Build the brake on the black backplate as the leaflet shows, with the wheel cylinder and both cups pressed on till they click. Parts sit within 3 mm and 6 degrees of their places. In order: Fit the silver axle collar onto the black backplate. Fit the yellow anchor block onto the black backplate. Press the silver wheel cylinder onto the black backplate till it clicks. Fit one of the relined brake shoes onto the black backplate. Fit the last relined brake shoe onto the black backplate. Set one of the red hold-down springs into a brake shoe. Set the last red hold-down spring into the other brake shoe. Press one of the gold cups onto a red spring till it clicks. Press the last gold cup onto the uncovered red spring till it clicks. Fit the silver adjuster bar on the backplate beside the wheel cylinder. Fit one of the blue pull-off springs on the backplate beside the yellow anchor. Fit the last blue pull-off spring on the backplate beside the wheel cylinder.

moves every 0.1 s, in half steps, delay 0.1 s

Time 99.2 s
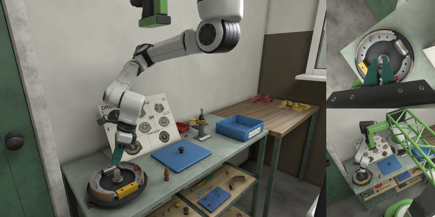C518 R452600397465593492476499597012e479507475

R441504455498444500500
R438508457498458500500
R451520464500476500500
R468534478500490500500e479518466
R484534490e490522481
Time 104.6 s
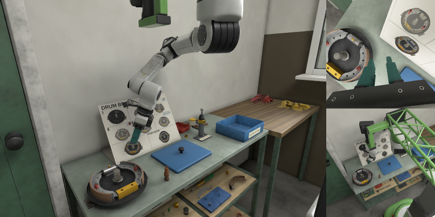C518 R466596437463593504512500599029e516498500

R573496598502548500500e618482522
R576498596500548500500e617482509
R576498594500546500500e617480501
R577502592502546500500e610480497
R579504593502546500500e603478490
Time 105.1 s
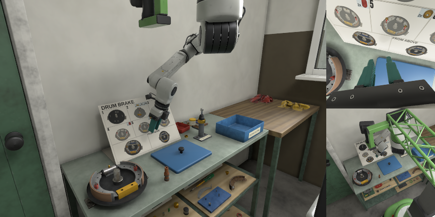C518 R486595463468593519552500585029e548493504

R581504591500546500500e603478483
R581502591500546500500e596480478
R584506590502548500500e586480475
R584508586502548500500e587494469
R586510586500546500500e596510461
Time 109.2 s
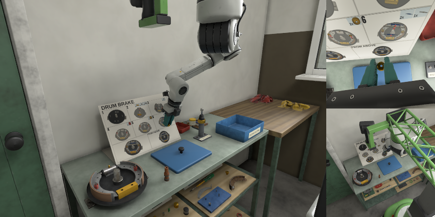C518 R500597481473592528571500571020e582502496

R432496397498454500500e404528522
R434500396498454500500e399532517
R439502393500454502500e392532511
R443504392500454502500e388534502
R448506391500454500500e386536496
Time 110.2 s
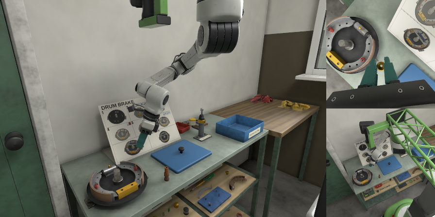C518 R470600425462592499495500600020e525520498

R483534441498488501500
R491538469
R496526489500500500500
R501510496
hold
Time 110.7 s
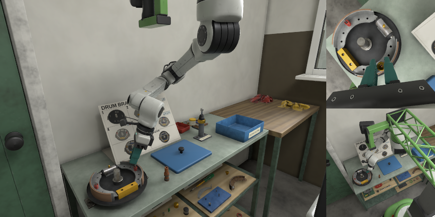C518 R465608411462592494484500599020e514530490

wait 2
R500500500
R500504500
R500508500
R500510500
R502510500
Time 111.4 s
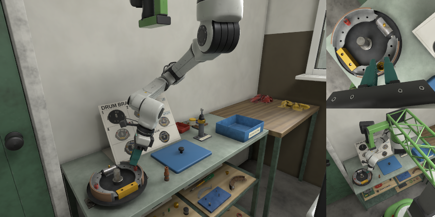C518 R466609411462592494484500599020e514530490

R502510500
R500512500
R500512500
R500512500
hold
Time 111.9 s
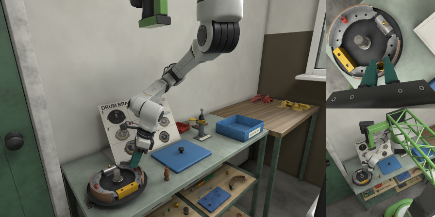C518 R466612411462592494484500599020e514532489

R500500500
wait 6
R500506498
R500510498
R500514500
R500516500
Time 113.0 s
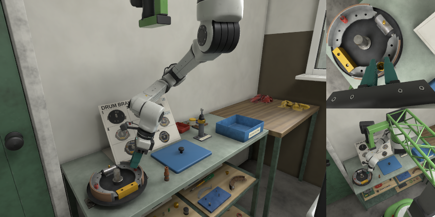C518 R466612411461592494484500599020e515532489

R500516498
R500512498
R500502498
R500494498
R500492498
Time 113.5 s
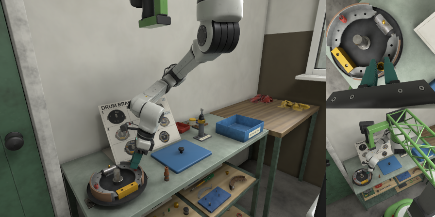C518 R466613411462592494485500599020e515533489

hold
hold
R500500500500500500500
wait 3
R500500500500500500510
R500500500500500500507
hold
hold
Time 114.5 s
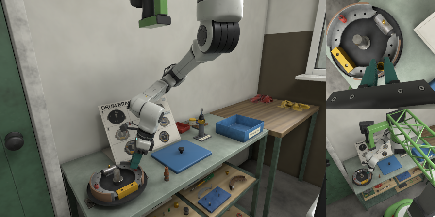C518 R466613411462592495485500599022e514533489

R502488500
R503460505
R507438524500502500500
R517436559500508502500
R525446592499516504500e584426555
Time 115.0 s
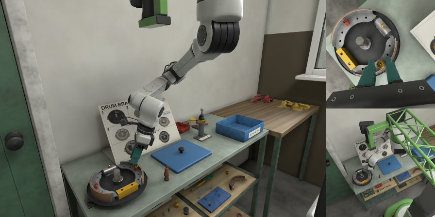C518 R466606413462592495485500599027e516528491

R531454612499520506503e609418553
R535458619499524506500e620414541
R539460622501524506500e628412530
R539460622501524506500e624414513
R539460622501526506500e618410503
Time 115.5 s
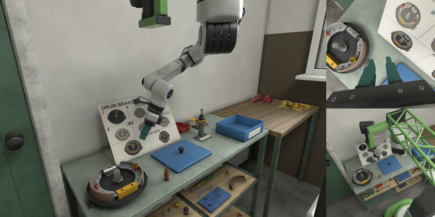C518 R475593441457590501503500600030e544507503

R541460621501526506500
R544460619503524507500e603412481
R546460620503524507500e590410474
R548458620503526507500e580414468
R550458619503526507500e566416464
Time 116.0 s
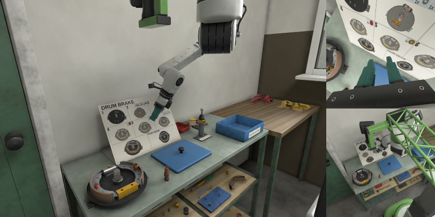C518 R486583473453587513526500597030e572483500

R550460619503524507500e552420463
R552460619503524507500e557444460
R554460618503526507500e570476457
R557458616504526507500e579502455
R557462616504524507500e574514458
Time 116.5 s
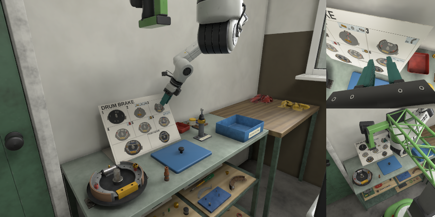C518 R499572505453584525547500588030e588467490

R557476614504524507500e559526467
R558508610505524505500e537538484
R556544602505522505500
R549576588503520505500
R544598574503518503500
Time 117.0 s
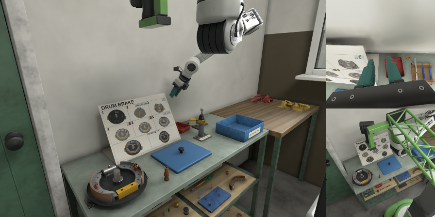C518 R514571534455581539565500576030e601474484

R539608569503516503500
R540608567503514503500
R542608567504514501500e492610500
R541606563504512501500e503638478
R538600554502508500500e502648464
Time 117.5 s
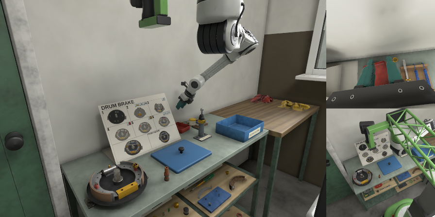C518 R525597553459578547576500566030e600499486

R531588544
R518572529
R509552514502500500500
R501526504
hold
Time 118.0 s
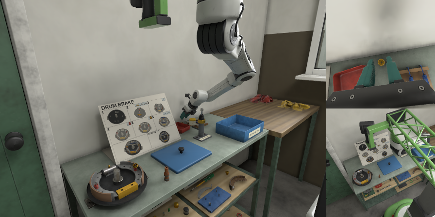C518 R533618563461578549578500563030e597528479

R498500500
hold
hold
R493508504
R487518511
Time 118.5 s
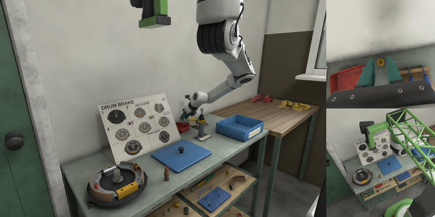C518 R532619564461578549578500563030e597529478

R483526512
R487528511
R492528506
R495524503500500500470
R500514502
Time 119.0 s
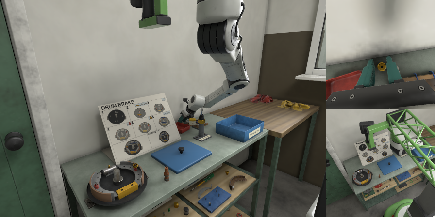C518 R529626566460578549578500563030e591537478

R500506500
hold
hold
hold
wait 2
R500472498
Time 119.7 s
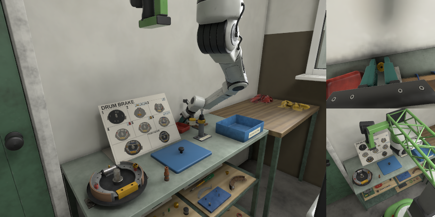C518 R529628566460578549578500563020e589539478

R497442493
R494418472500498500500
R489414444500494500500
R484412418498488500500
R478414402498482500500e547402495
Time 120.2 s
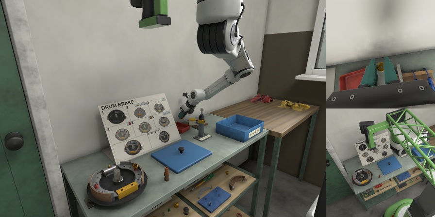C518 R528613561460577549577499564020e597519483

R474416395498480500500e554428474
R471416397498478501500
R469416396498478501500
R466422393500478500500
R461450386500476500500
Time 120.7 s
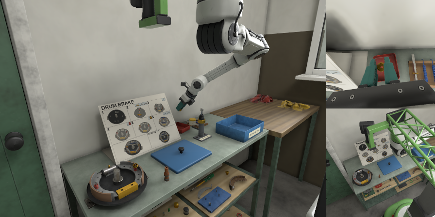C518 R522591535452578541565500576020e610499477

R457478379500474500500
R454500374498474500500
R452510373498474500500e508540485
R450514375500474500500e499542494
R447514376500474500500e493552496
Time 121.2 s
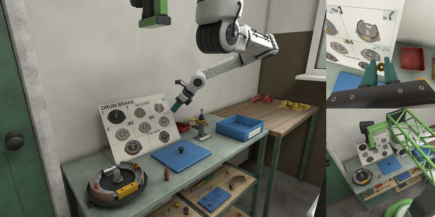C518 R511586503445578529546500589020e616502471

R445514376500472500500
R443514377498472500500
R440514379498474500500
R440514381500474500500
R437514382500474500500e442578517
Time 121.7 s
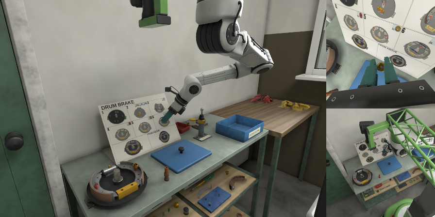C518 R496589471439578515524500597020e611519471

R435514384500474500500
R433514385500474500500
R430512387500474500500
R428512388498474500500
R425514390500474500500
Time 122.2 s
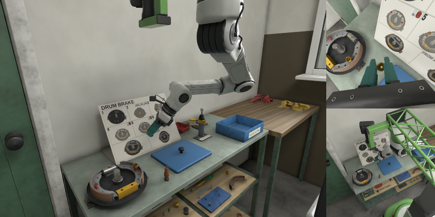C518 R479593441437578500500500600020e592542474

R425514392500474500500
R423514393500474500500
R420514395500474500500
R420514397500474500500
R417512398500474502500
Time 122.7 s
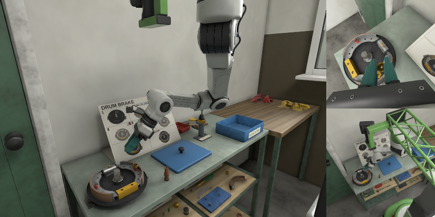C518 R458597412439578485476500597020e561562470

R416512402500476502500
R420516411500484502500e416546422
R431522426500492502500e439542418
R453532454
R475538478
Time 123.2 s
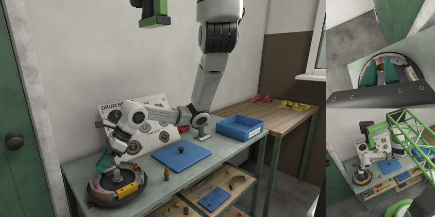C518 R438602388443578475460500591020e536575452

R489526495
R496510499500500500500
hold
hold
hold
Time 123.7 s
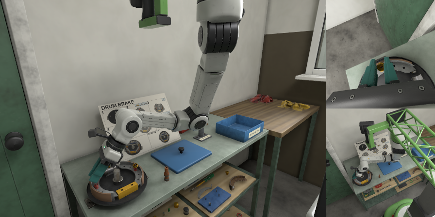C518 R434608385443578475459500591020e534576448

hold
hold
R500498502
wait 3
R500502500
R500504500
R500508500
R502510500
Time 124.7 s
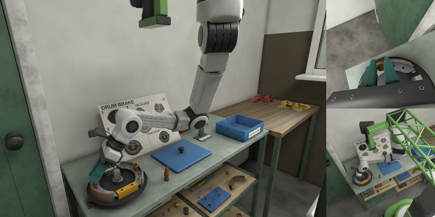C518 R434608385443578475459500591020e535576448

R502512500
R500512500
R500510502
R500510500
R500510500
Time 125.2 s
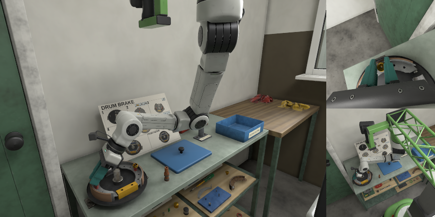C518 R434611385443578475459500591020e535576449

R500508500
hold
hold
R500500500
hold
R500500500500500500500
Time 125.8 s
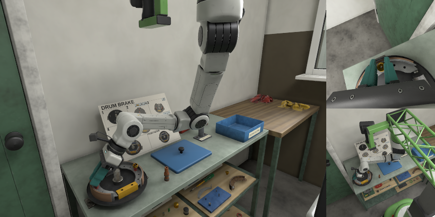C518 R434611385442578474459500591020e535576449

hold
hold
hold
R500506500
R500512500
R500514500
